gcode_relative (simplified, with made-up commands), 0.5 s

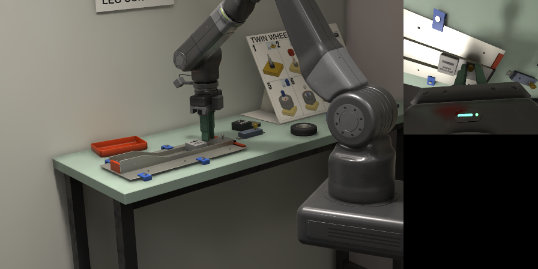R 534 -179 37, 0 0 -100, 1 -100 0, 19. Camera -296 1410 535, 45 -85 -27, -89 -46 -5

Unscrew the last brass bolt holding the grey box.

G91 G1 X0.0 Y0.0 Z0.3 A0.1 B0.1 C10.7 S0.5
